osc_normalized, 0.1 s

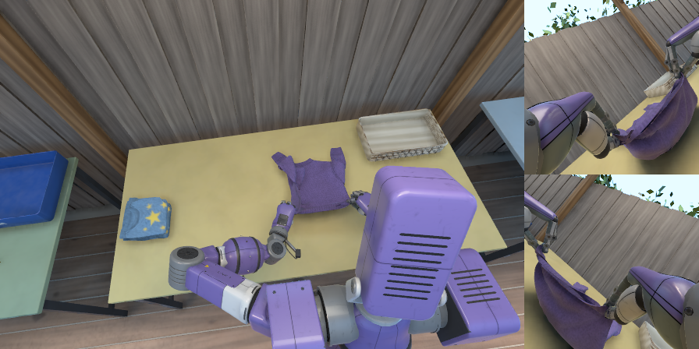R 444 -121 921, 57 24 -79, 72 32 61, 0, tips 14 41 124, 22 50 126, 2 50 125, -12 47 121. L 445 115 920, 56 -24 -79, -73 31 -61, 0, tips 14 -35 122, 21 -48 125, 5 -39 121, -13 -47 122. Base. Camera 37 216 1943, 49 0 -87, -11 -99 -6

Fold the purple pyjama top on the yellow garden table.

[-0.062, -0.001, -0.060, 0.000, 0.020, 0.013, 1.00, 0.000, 0.000, 0.000, 0.000, 0.000, 0.000, 0.000, 0.000, 0.000, 0.000, 0.000, 0.000, -0.063, -0.002, -0.063, 0.006, 0.020, -0.003, 1.00, 0.000, 0.000, 0.000, 0.000, 0.000, 0.000, 0.000, 0.000, 0.000, 0.000, 0.000, 0.000, 0.000, 0.000, 0.000]
